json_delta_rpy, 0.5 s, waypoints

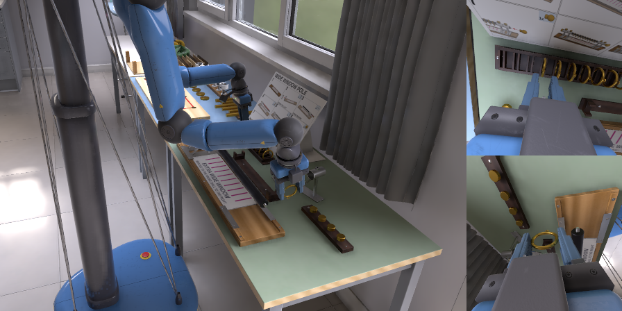R 421 -430 159, 24 19 -95, -97 5 -24, 50. L 570 220 105, 21 -1 -98, -1 -100 1, 22. Base. Camera -132 -1263 781, 36 81 -46, 92 -38 4

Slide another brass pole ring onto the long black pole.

{"right": {"position": {"x": -56.6, "y": 0.6, "z": -53.8}, "rotation": {"roll": -10.2, "pitch": 2.1, "yaw": 0.4}, "grip": 0.47}, "left": {"position": {"x": 0.0, "y": -0.4, "z": -0.3}, "rotation": {"roll": 0.3, "pitch": -0.2, "yaw": -0.1}}, "base": {"forward": 0.0, "left": 0.1, "turn_left": 0.0}}
